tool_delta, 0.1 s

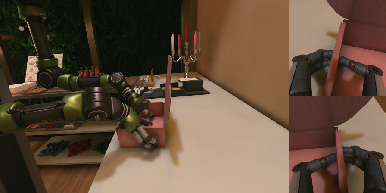R 16 307 457, 69 72 -10, -12 -3 -99, 7, tips 0 -10 123, 12 15 129, -12 14 129. L 21 314 684, 70 71 7, 4 6 -100, 7, tips 0 10 124, 12 -13 128, -12 -15 129. Base. Camera 331, -3 31 95, 100 8 0

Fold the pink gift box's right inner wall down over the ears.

R497500501509502500493t500507497i500487493m500487494 L500499501498500500498t500498499i500502499m500500499 B500500500
